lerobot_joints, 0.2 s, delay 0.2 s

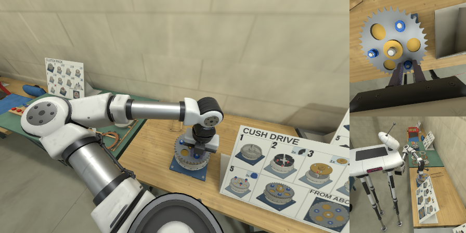R joints -59 108 72 144 65 86 -71, 494 -85 987, 0 1 -100, -28 -96 -1, 26. Torso joints 620. Base. Camera 253 1 1417, 73 1 -68, 1 -100 0
{"j1.pos": -58.9, "j2.pos": 108.4, "j3.pos": 71.6, "j4.pos": 144.0, "j5.pos": 64.7, "j6.pos": 85.7, "j7.pos": -70.8, "grip.pos": 24, "t1.pos": 619.6, "forward.pos": 0.0, "left.pos": 0.0, "turn_left.pos": 0.0}

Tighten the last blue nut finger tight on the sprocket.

{"j1.pos": -59.0, "j2.pos": 108.7, "j3.pos": 71.6, "j4.pos": 143.8, "j5.pos": 64.4, "j6.pos": 85.5, "j7.pos": -124.9, "grip.pos": 24, "t1.pos": 618.8, "forward.pos": -0.1, "left.pos": 0.1, "turn_left.pos": 0.0}
